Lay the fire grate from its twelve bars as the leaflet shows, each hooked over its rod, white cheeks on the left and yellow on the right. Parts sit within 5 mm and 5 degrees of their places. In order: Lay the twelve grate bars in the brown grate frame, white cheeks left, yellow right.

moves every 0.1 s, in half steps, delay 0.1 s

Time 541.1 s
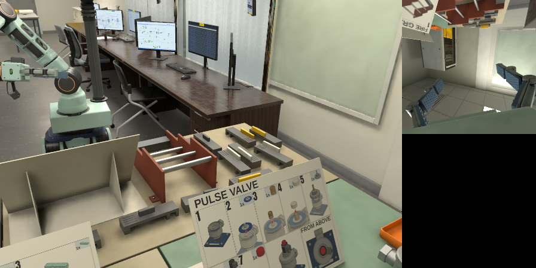C525 R380573529598506517482529594138e299530596

hold
B500501500
B501504501
B502508502
B503512502
B504516503
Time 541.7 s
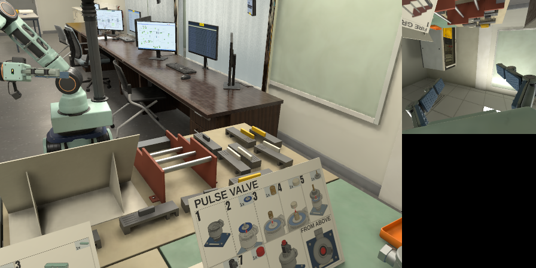C525 R382572529598506517482529594138e301530596

B504520504
B505524504
B506526504
B507529505
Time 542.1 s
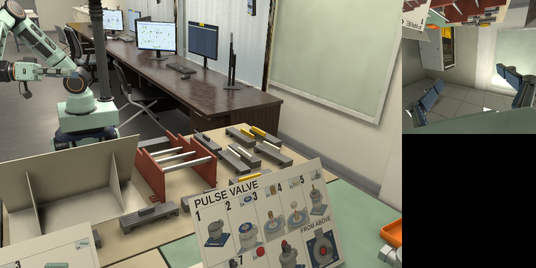C525 R392572532598506518481529594138e310530597

B507531506
B507534506
B508535507
B508537507
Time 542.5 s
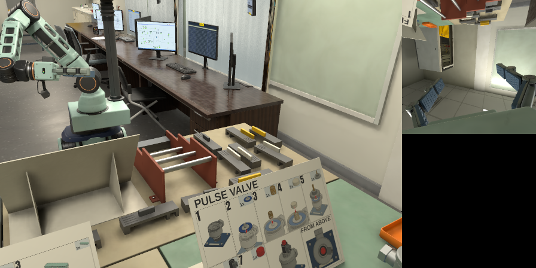C525 R407572535598506520479529593138e324530599

B508537507
B508538507
B509537507
B509537507
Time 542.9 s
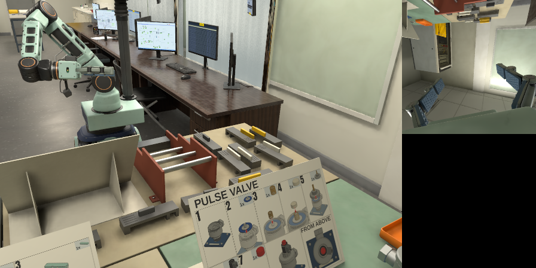C525 R425572540597506522477529593138e341530602

B508537507
B508535506
B507533506
B507531506
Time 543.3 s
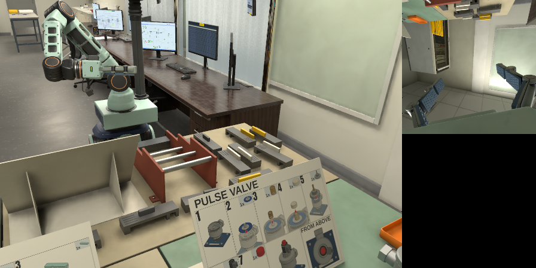C525 R443572544597506524475529592138e357530605

B507529505
B506527505
B505524504
B504520504
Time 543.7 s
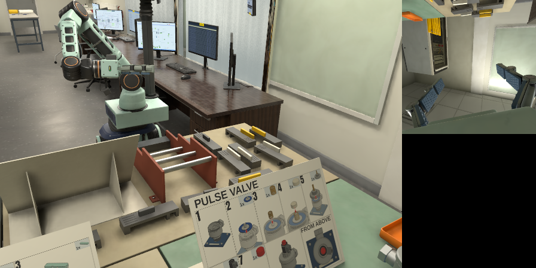C525 R458573548596506525474529592138e371530607

B504516503
B503512502
B502508501
B501504501
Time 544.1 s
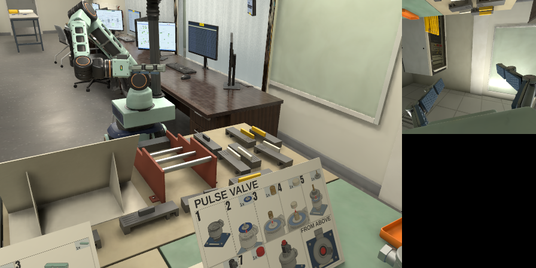C525 R466573551596506526473529592138e378530609

hold
hold
hold
Re527482498
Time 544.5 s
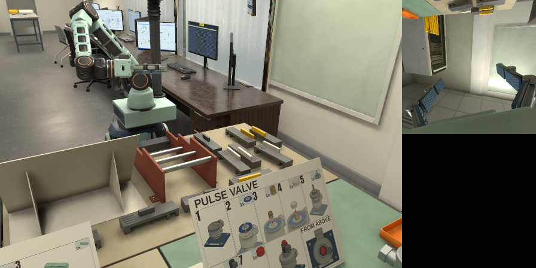C525 R467572551596506527473529592138e379530609

Re556468494
R503502501e566466492
Re562472492
Re556476490
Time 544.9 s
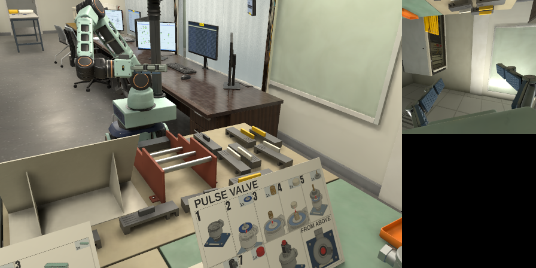C525 R467573551596506526473529592138e389524608

Re553480491
Re546486492
Re546488490
Re541490490
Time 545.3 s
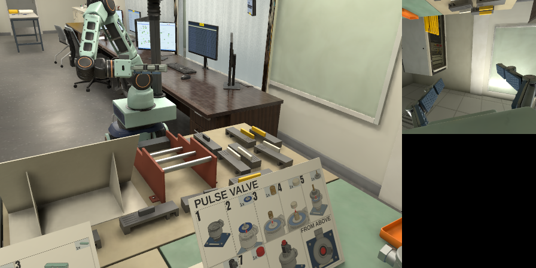C525 R467573551596506526473529592138e401520607

Re536494492
R500500500e527496493
hold
hold
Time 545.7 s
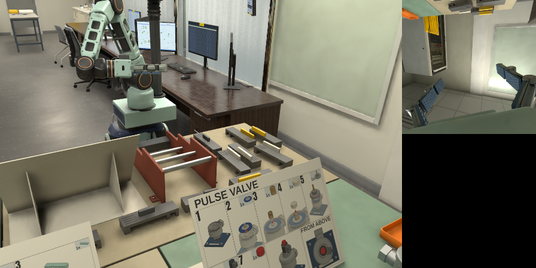C525 R467573551596506526473529592138e409518605

hold
R503500501494500500460
R507502501485500500460
R514506503477498501460
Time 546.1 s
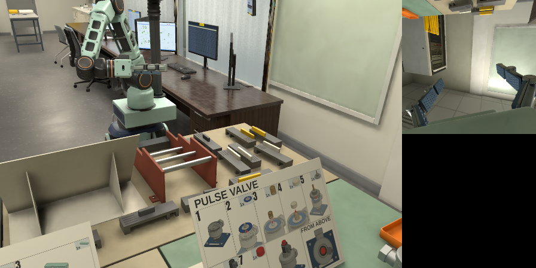C525 R467573551596507526473531591137e409518605

R519512503468498502460
R521516504464498502460
R521518504463496500460
R520520502463494500460
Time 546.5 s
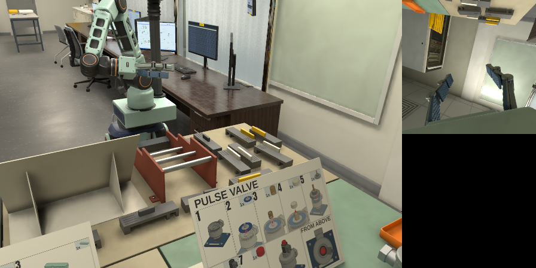C525 R471575552596514525471550582089e412517607

R519520505464494502460
R519520505462496503500
R521520504462494503500
R521520504462492503500
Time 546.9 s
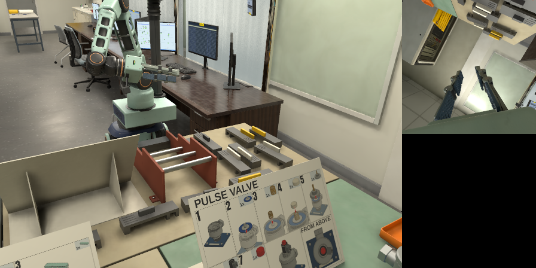C525 R475579553595521524468571563034e415516609

R519520505464492502500
R519520505464492502500
R520518502462492503500
R520518502465492504500
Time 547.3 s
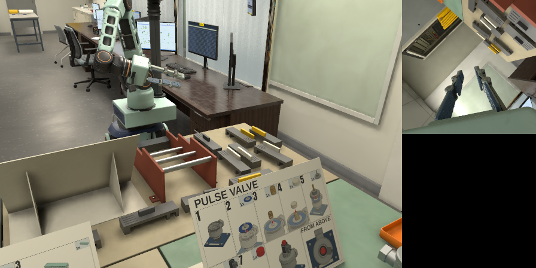C525 R480584554593529523464585538034e418515611

R519518505465490504500
R519518505465488504500
R521518504465488504500
R521520504465488504500
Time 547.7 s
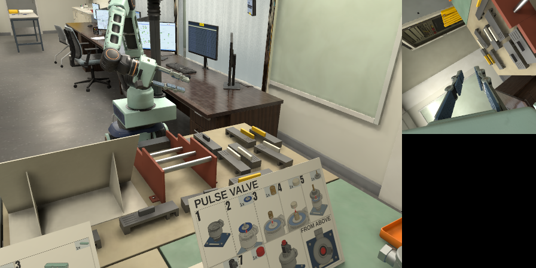C525 R484588554590537521460591511034e421514614

R519520505465488504500
R519518503465486504500
R519518503467486503500
R520520502465486504500
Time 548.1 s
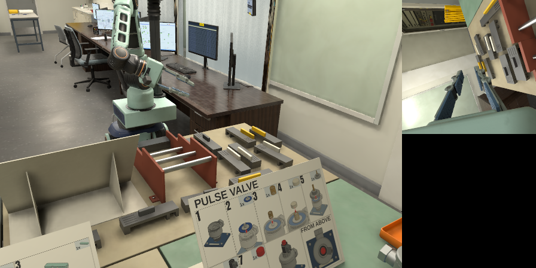C525 R489592555588545518458589482034e424513617

R521518504466486506500
R519518505467484505500
R519518505467482505500
R519518503467482505500
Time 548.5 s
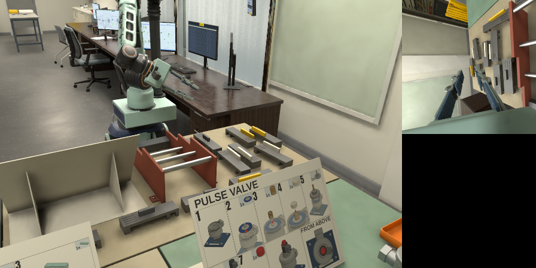C525 R494596556584552516459579455034e427512619

R521520504466482506500
R521520504467482505500
R519518503468482507500
R519518503468482507500
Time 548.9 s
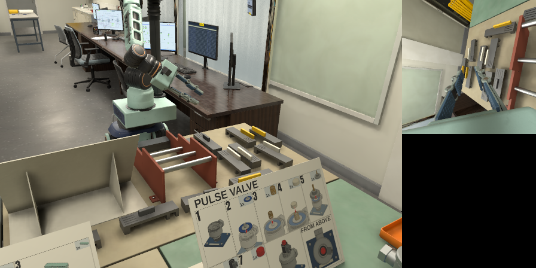C525 R498600557580559513465563431034e429512621

R521518504470482506500
R521520504470480506500
R519520505468478507500
R519518503468478507500
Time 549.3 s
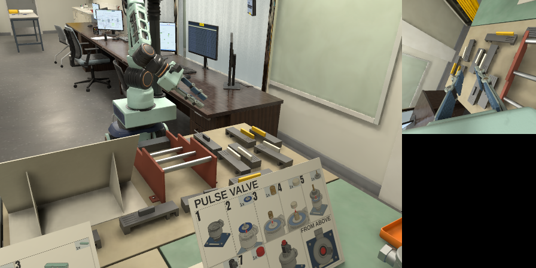C525 R503605558575565510474543414034e431512623

R521518504471478508500
R520520502471478508500
R519518503471478508500
R519518505473478507500
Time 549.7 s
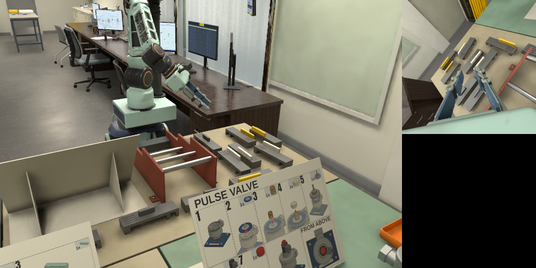C525 R507609558570571507489520403034e432512623

R521518504473476509500
R520518502473476509500
R520518502473476509500
R519518505473476509500
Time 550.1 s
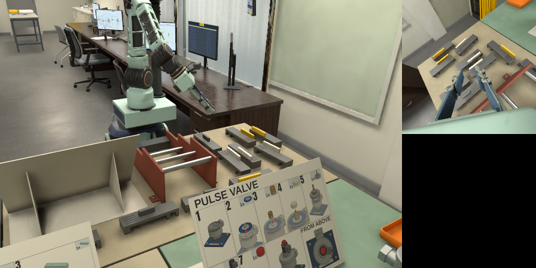C525 R512613559564576504506499400034e432512622

R519518505473474509500
R519518503474474511500
R520518502474474511500
R521518504476474510500
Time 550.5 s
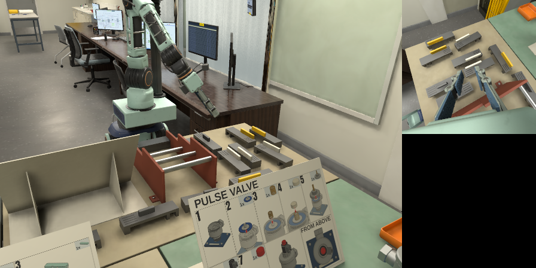C525 R516618560558581500527481405034e432512620

R521518504476472510500e496504474
R521518504476472510500
R520518502478474509500
R521518504479472511500
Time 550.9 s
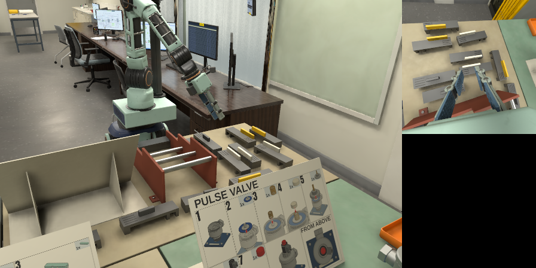C525 R521622561552585496548467418034e432513615

R520520502479472511500
R520520502479472511500
R521518504479472513500
R521518504479470513500
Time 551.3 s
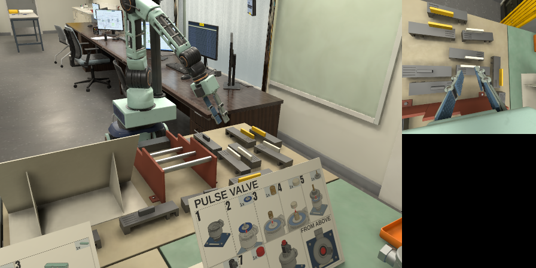C525 R525626561546589493567461437034e434515609

R521520504479470513500
R521520504481470512500
R521520504482470514500
R519520505482470514500
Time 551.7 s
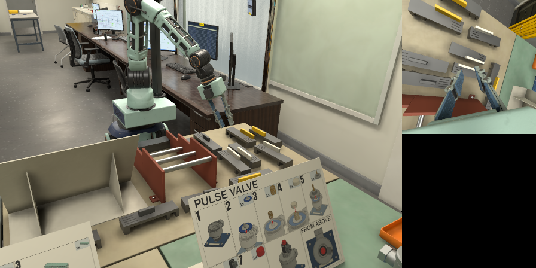C525 R530631562539592489583460460034e439516604

R521518504482470514500
R521518504484470513500
R521518504485470515500
R519518503485470515500
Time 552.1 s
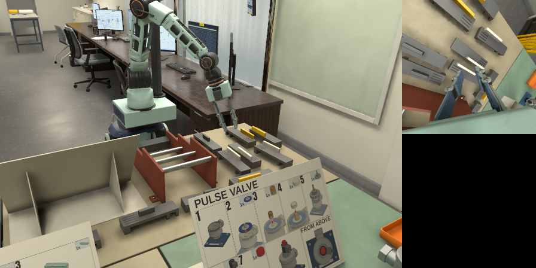C525 R534635563531594485593467486034e446519601

R519516505485468515500
R519518505487468516500
R521518504487470516500
R520520502487470516500
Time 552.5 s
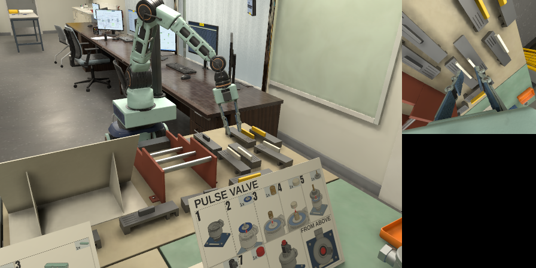C525 R539639564524595482597478512034e453522597

R519520503487468516500
R519522503489470515500
R520524502491472515500
R517526499494480511500
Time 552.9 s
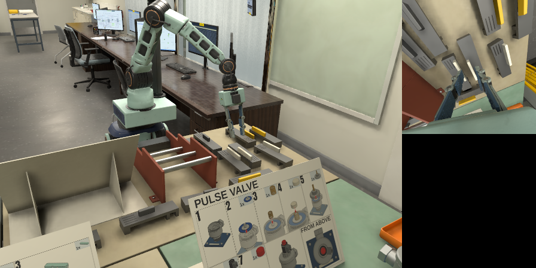C525 R543644564516596478593493536034e460526593

R509524496496488506500
R504514498496494502500
hold
hold
